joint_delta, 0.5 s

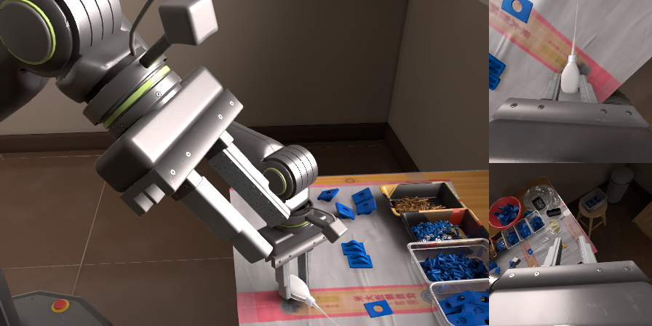R joints 65 -8 63 5 -79 7, 771 25 1113, 65 28 -71, 31 -95 -8, 31. L joints 35 13 53 15 -80 -12, 629 293 745, 14 -3 -99, -21 -98 0, 33. Torso joints 751. Camera 957 -207 1360, -56 63 -54, 75 66 0

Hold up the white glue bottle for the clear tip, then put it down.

L504498479498515497497
